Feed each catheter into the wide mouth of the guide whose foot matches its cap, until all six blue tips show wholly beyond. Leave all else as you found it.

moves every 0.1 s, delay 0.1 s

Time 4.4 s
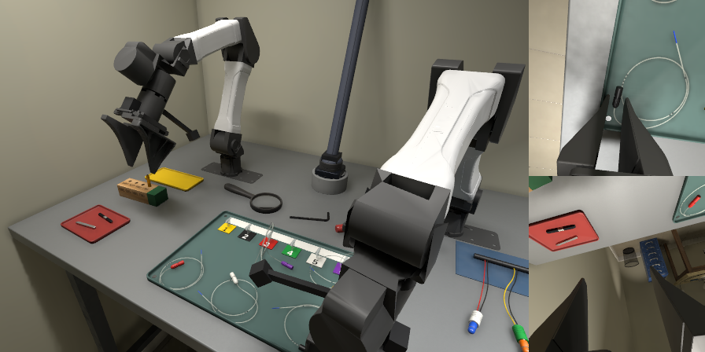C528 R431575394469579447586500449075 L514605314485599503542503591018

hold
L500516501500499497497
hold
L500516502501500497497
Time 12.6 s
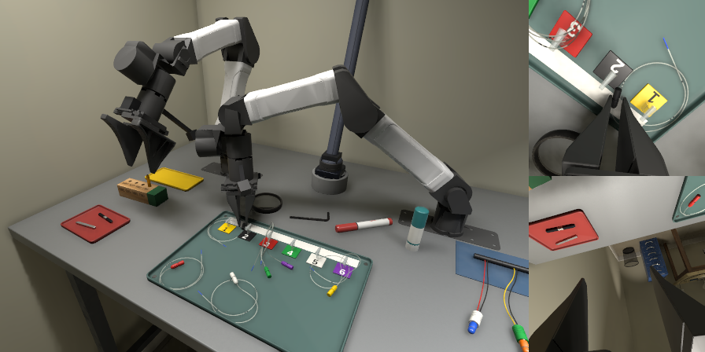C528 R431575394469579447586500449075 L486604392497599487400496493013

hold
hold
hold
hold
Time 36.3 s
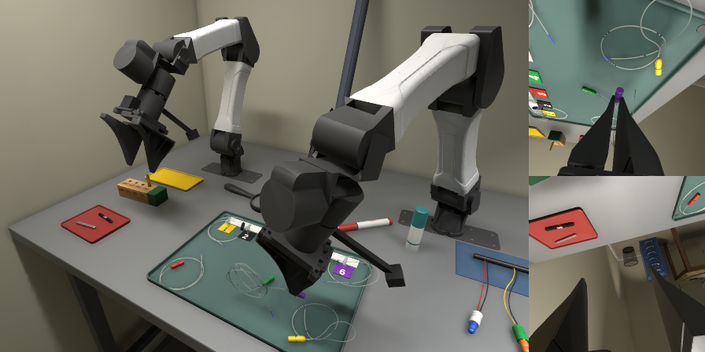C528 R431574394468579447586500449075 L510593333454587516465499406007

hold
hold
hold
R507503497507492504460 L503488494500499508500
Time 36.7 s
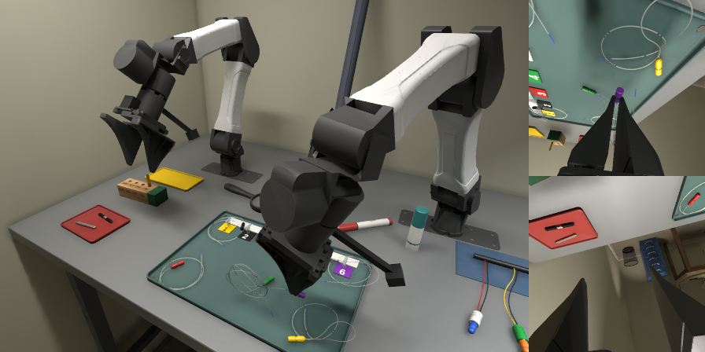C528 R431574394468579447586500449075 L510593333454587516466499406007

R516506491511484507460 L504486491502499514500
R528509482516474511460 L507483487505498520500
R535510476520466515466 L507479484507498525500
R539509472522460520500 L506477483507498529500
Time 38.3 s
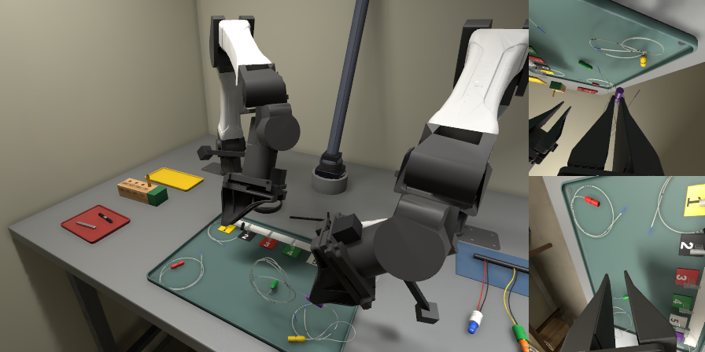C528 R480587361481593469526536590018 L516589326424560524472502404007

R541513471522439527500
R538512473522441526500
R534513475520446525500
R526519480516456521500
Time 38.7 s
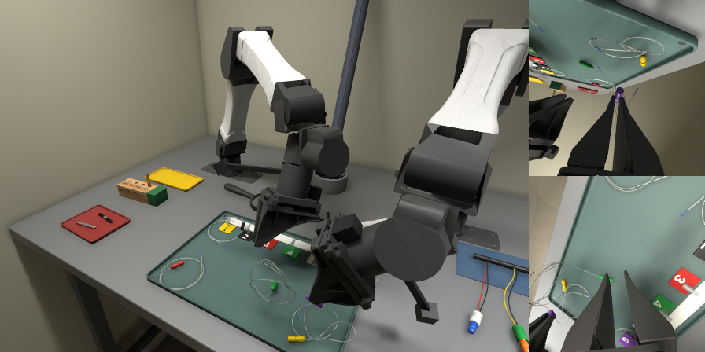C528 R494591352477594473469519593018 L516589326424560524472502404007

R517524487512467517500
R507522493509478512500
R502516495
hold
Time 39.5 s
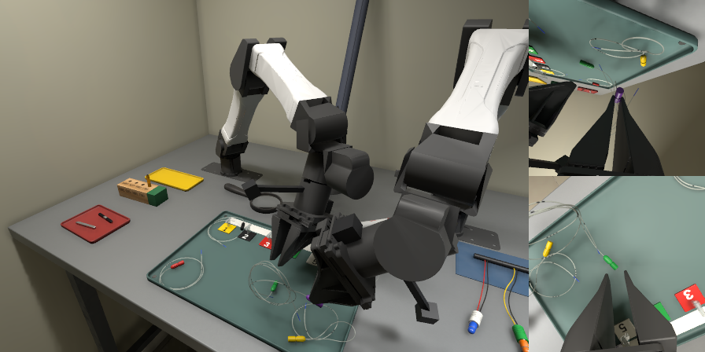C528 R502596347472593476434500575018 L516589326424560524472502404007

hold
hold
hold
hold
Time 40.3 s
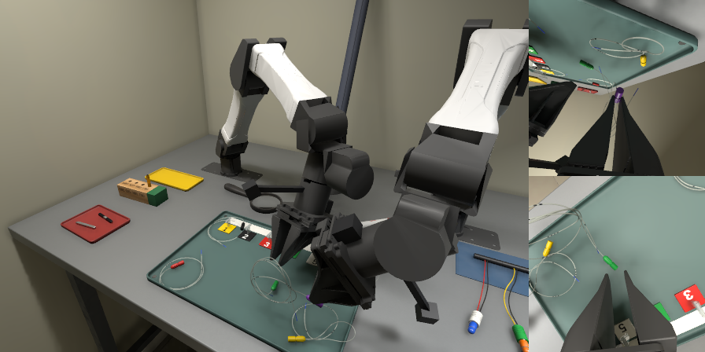C528 R501596347472593476434500575018 L516589326424560524472502404007

R503486500490530468500
R501484500488537462500
R501485499488542459500
R503488499489545458500
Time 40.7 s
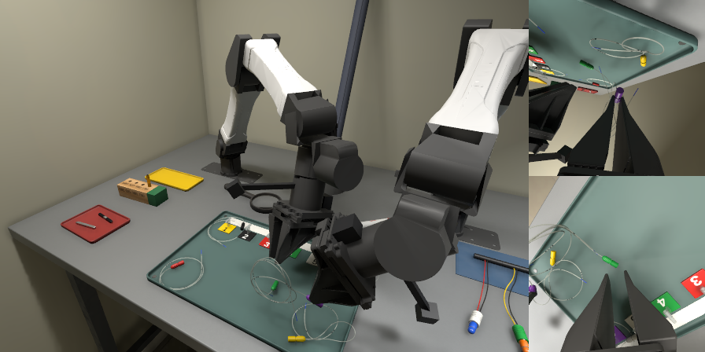C528 R500595348487596476456516588018 L516589326424560524472502404007

R506491499491547458500
R508493498493548458500
R508492496495549459500
R508491495496550461500
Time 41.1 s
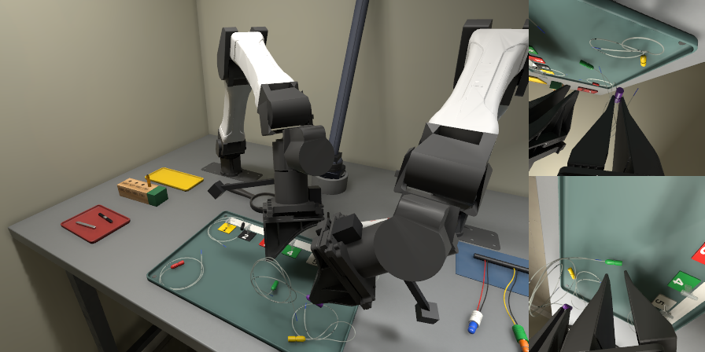C528 R498595349507595471502529596018 L517589326424560524472502404007

R508490493498552463500
R509495489500553466500
R509501486503555468500
R506503484503557473500
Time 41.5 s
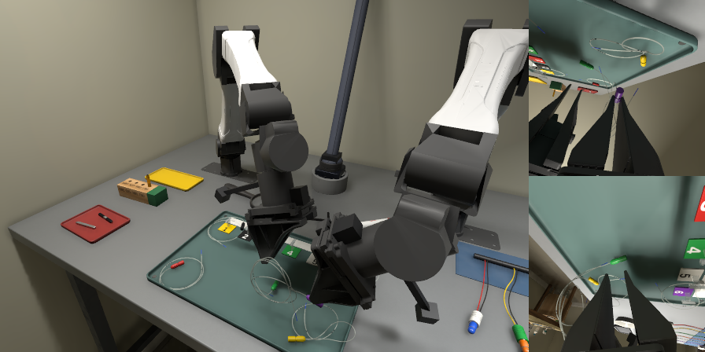C528 R498596347519591464551522583018 L517589326424560524472502404007

R502505484504560477500
R501508486506563480500
R501510487508565483500
R499509487507565485500
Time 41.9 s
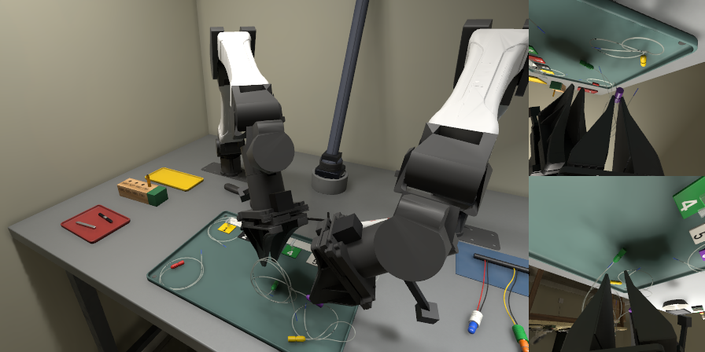C528 R498596346518590460588504548018 L517589326424560524472502404007

R498508487506563487500
R497506489504555490500
R496506492503545493500
R495506494503533496500
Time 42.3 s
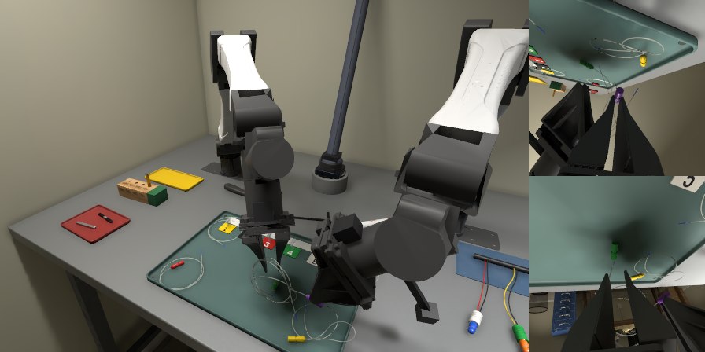C528 R499597343509590457600490499018 L517589326424560524472502404007

hold
hold
hold
hold
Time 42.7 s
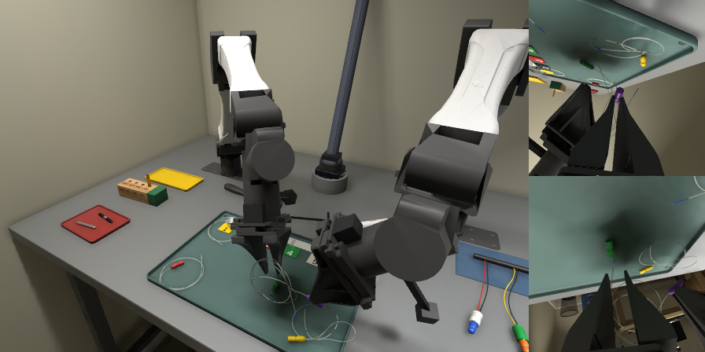C528 R499597342504590456597486480018 L517589326424560524472502404007

R495506499502504501500
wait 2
R498516500502504501500
R499526501502506501500
R500534501503507501500
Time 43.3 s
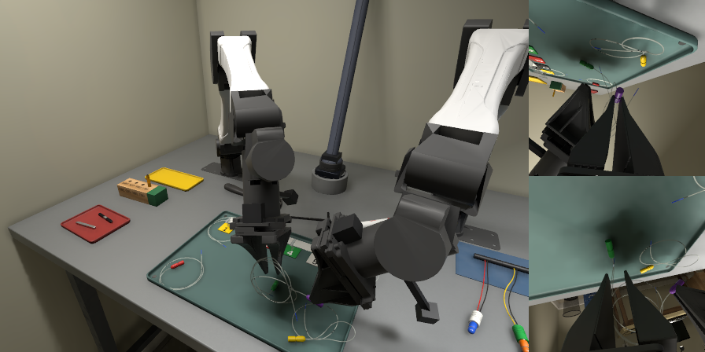C528 R499597342503590456597486479018 L517589326424560524472502404007

R500541501503508501500
R499542502
R498536501
R499526499
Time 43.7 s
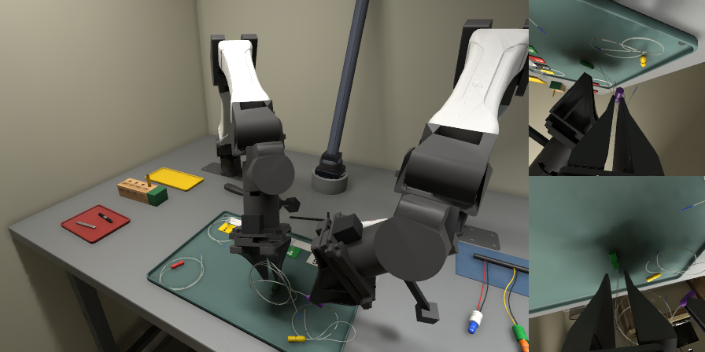C528 R500603343502591458596486475018 L517589326424560524472502404007

hold
hold
R499514497
hold
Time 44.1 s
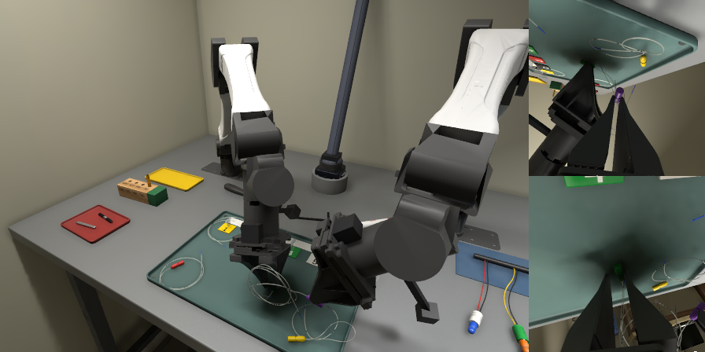C528 R500606343502591458595486473018 L517589326424560524472502404007

hold
R500512499501501501500
R501509497501500501500
hold
R501509497501500501497
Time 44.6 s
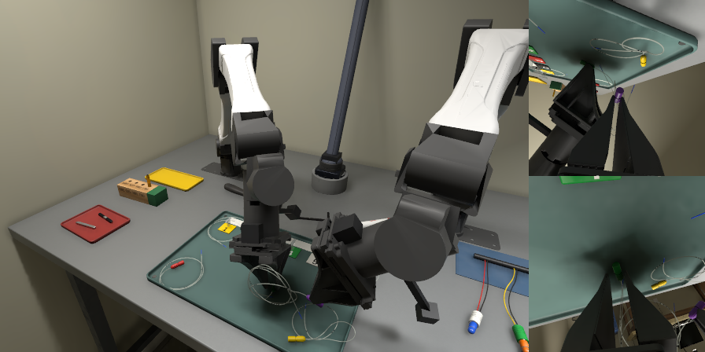C528 R500606342502590457595485473018 L517589326424560524472502404007

R501508497
R501507497501500501497
hold
R501507497501500500497
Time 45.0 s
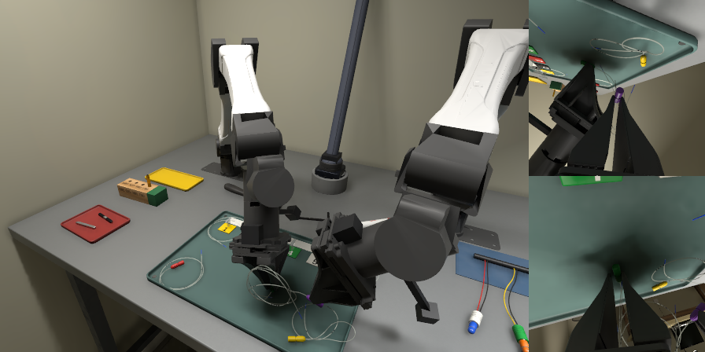C528 R500607342502591458595486473012 L517589326424560524472502404007

hold
R501507497501500500497
hold
hold
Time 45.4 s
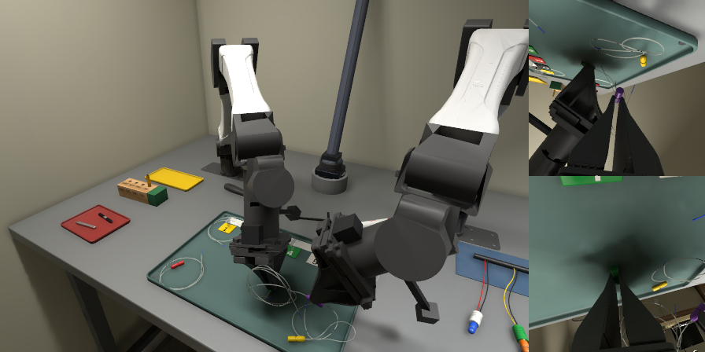C528 R500607342502591458595486473007 L517589326424560524472502404007

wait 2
R494491503501493500500 L502483498496501502500
R487477510500486499500 L506478498495501500500
R479467515500478499500 L509473499495502498500
R471458520500471498500 L511469500495502497500
R468452522498467498500 L511466499494502497500
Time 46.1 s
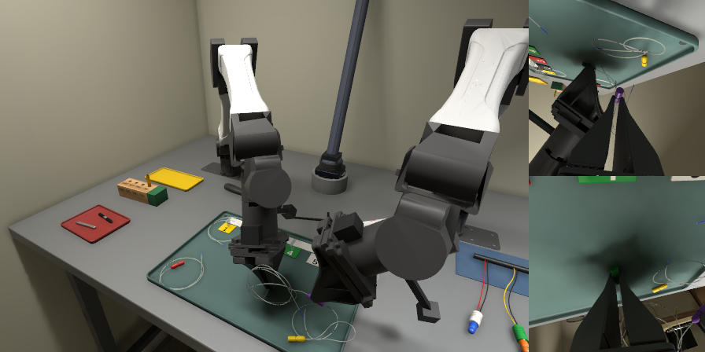C528 R498606343504591459597486479007 L517588326424561524472503404007

R469454525497464498500 L513467501494502497500
R472461529497461498500 L515469502495502497500
R474466532496460498500 L515471503495502496500
R474468533495460498500 L515472502495502496500
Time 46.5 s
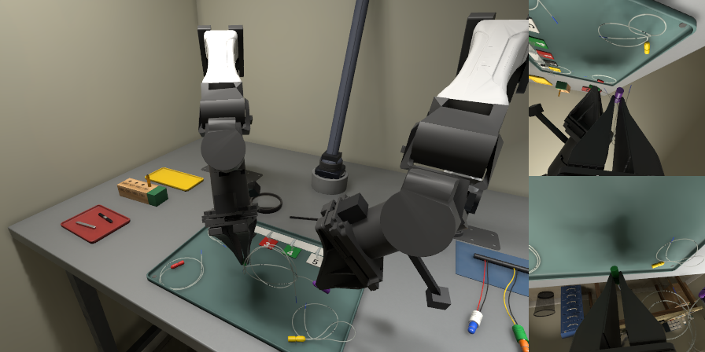C528 R487593345515589457599486505007 L519582327426563524469501405007

R473466532492460497500 L515472502495502496500
R474464530489461497500 L515471502495503496500
R476463530486462497500 L516471503495503496500
R478464530484463497500 L515472503
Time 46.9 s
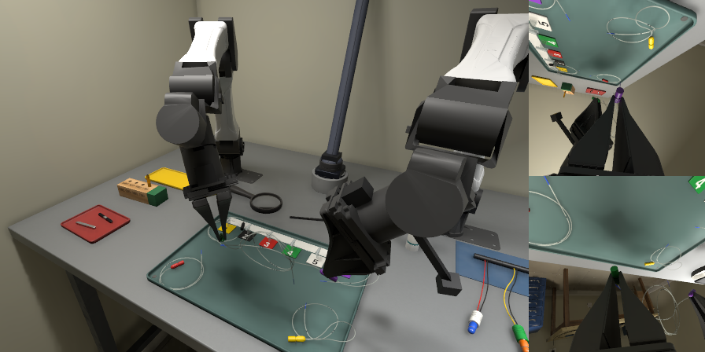C528 R478586351528586458593486535007 L521578328429566525467501406007

R480466529483464498500 L515474503495502497500
R483470526484468498500 L513478502
R487475523485472498500 L510482500496501498500
R495483519489479498500
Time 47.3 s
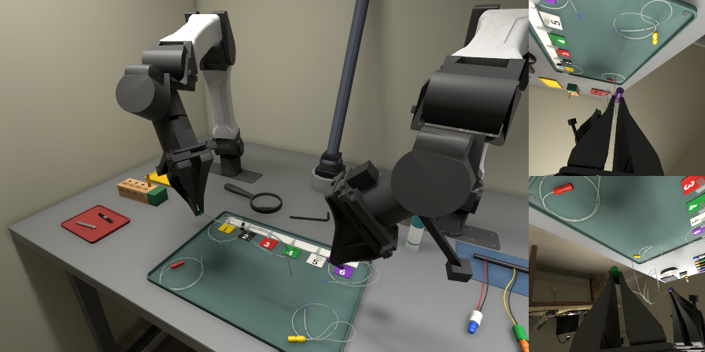C528 R469576357540580455579494561007 L524574329432568526465500406007

hold
L506487497
hold
hold
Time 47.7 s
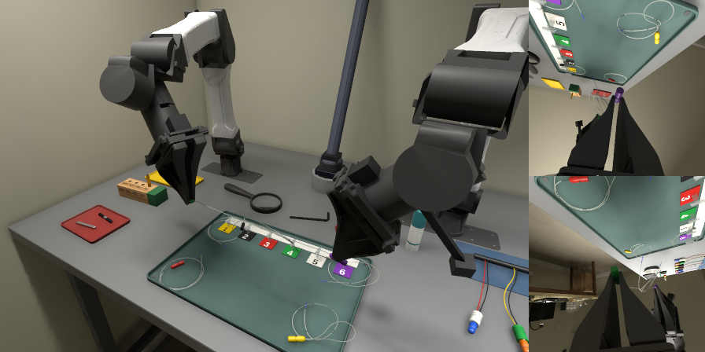C528 R466573359547576455569500572007 L525573330433569527464501407007

hold
hold
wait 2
R498496507501497499500 L506492494498501501500
R493497505502495499500 L509496493500502501500
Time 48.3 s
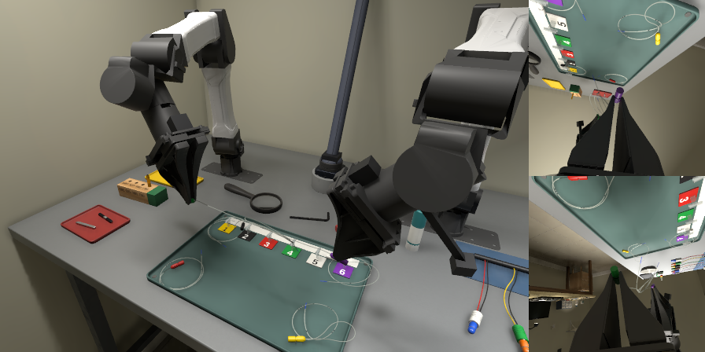C528 R466573359548575455568500573007 L525573330433569527464501407007

R489497506502493498500 L514497491501502500500
R487496507502491498500 L517497490501502500500
R488498508501489497500 L519497491502503499500
R491501512502487497500 L520498492
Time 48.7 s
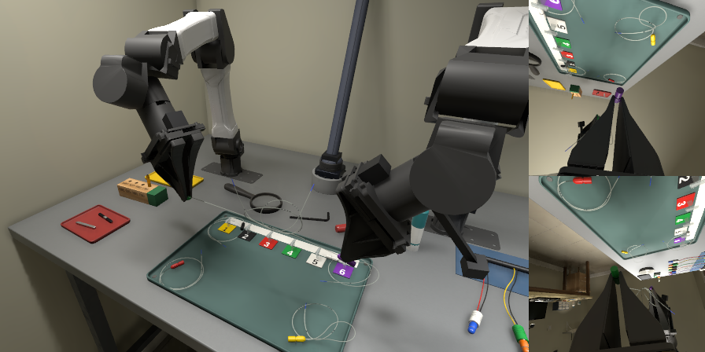C528 R464572360549575457566500576007 L528572328433569526463500407007

R493501514502487496500 L521499492503504499500
R493500513501488496500 L522499493
R495500510 L521499493
L519499494502504500500
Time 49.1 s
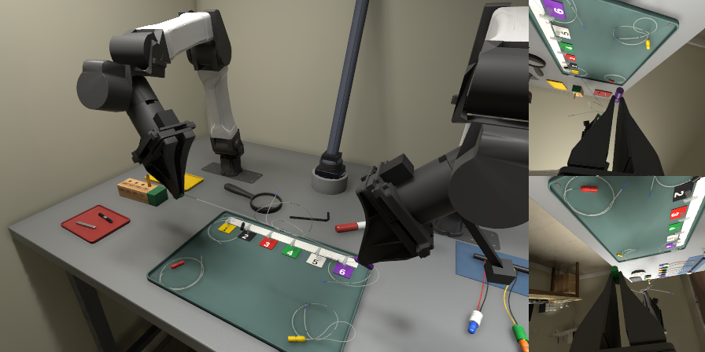C528 R461572362554575462558499581007 L533571325434570528462500408007

L514499496502503500500
R500501502501497498500
hold
hold
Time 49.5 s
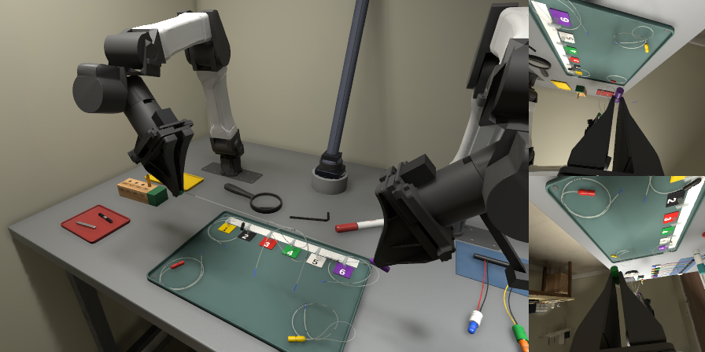C528 R460571364557574464554499584007 L537571323434569529460501408007

hold
hold
hold
hold
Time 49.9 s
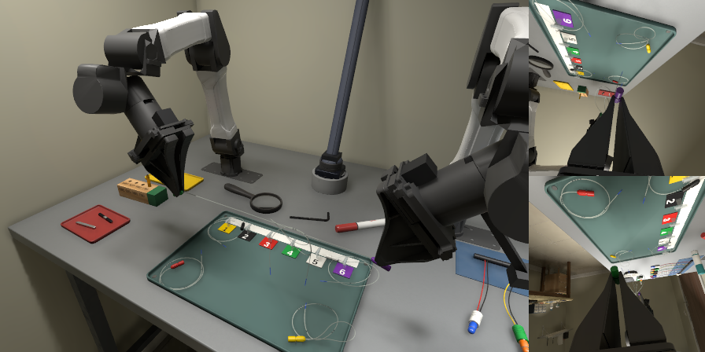C528 R460572364557574465554499584007 L538571324435569530459501409007

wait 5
R497500500 L504502495501500499500
R496500501 L506502493500500498500
R494500502 L507503492
R493500502 L508502492
R492500503 L509503492
R492500503 L510503493
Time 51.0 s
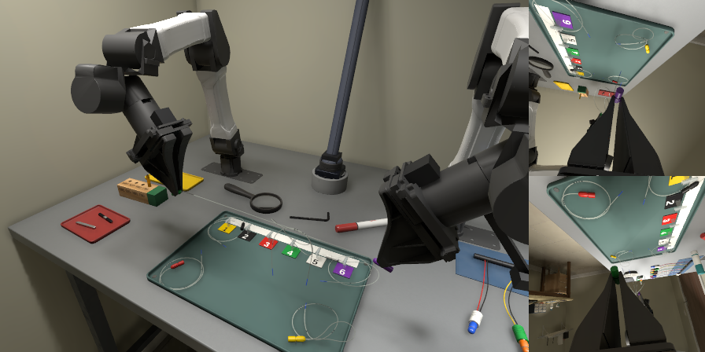C528 R459571365557574465554499584007 L538571323435570530459501409007

R492501503 L510503493501500497500
R492501503 L510503493
R492501503 L510503493
R492501503 L510504494
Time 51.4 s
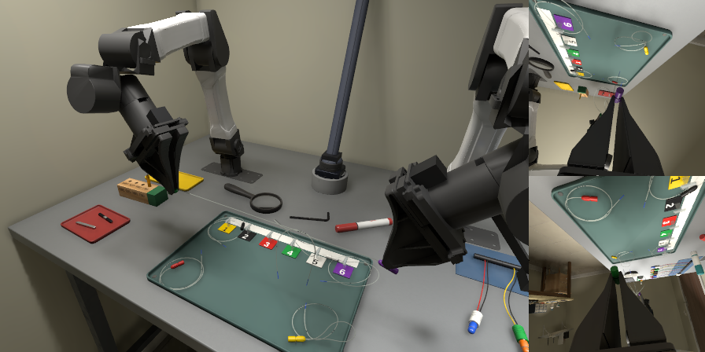C528 R458571366557574465554499584007 L540571322435570530459501409007

hold
hold
hold
L506504495
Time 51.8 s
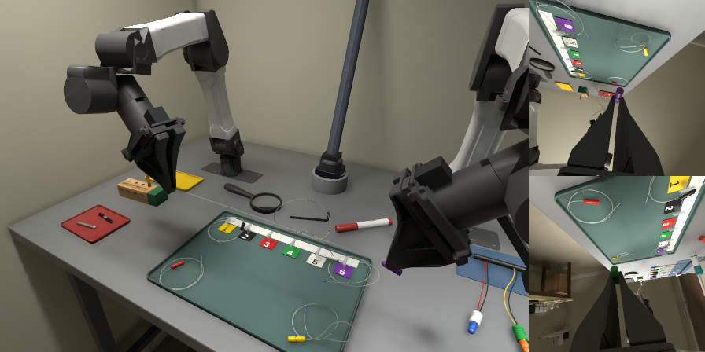C528 R456571366557574465554498584007 L541571322435570530459501409007

hold
R497501499
hold
hold
